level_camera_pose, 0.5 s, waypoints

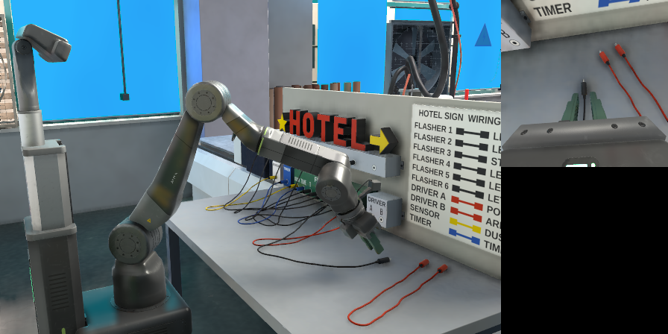R 310 470 1159, 53 82 23, 40 0 -92, 21. Base. Camera 1383, 0 21 98, 100 2 0
R578618540553582523540500408021 B500500500

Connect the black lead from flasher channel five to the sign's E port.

R583626543553582523539500408021
